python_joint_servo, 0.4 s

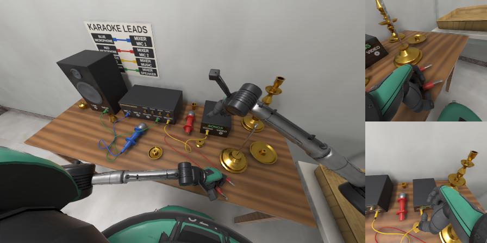R joints 55 32 -60 117 28 -88 104, 492 -9 238, 15 47 -87, 89 -45 -10, 18, tips 17 24 106, 17 71 107, 6 43 74, -10 40 66, -22 39 60. L joints 25 33 -74 110 24 -41 46, 268 -90 -3, -26 -35 -90, -80 60 0, 18, tips 17 -23 106, 17 -70 107, 7 -43 75, -10 -40 66, -22 -39 60. Torso joints 321. Base. Head 14 45. Camera 102 20 596, 65 17 -74, 24 -97 -1
right.servo_j([0.958, 0.558, -1.047, 2.038, 0.486, -1.534, 1.819])
right.gripper.move(0.018)
right.move_thumb(0.017, 0.024, 0.106)
right.move_index(0.017, 0.071, 0.107)
right.move_middle(0.006, 0.043, 0.074)
right.move_ring(-0.010, 0.040, 0.066)
right.move_little(-0.022, 0.039, 0.060)
left.servo_j([0.430, 0.570, -1.298, 1.917, 0.423, -0.707, 0.809])
left.gripper.move(0.018)
left.move_thumb(0.017, -0.023, 0.106)
left.move_index(0.017, -0.070, 0.107)
left.move_middle(0.007, -0.043, 0.075)
left.move_ring(-0.010, -0.040, 0.066)
left.move_little(-0.022, -0.039, 0.060)
torso.move(0.321)
base.move(0.000, 0.000, 0.000)
head.move(0.244, 0.786)

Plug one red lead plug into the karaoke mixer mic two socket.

left.servo_j([0.440, 0.564, -1.304, 1.905, 0.443, -0.710, 0.799])
left.gripper.move(0.011)
left.move_thumb(0.017, -0.028, 0.106)
left.move_index(0.017, -0.064, 0.107)
left.move_ring(-0.010, -0.040, 0.067)
left.move_little(-0.021, -0.039, 0.060)
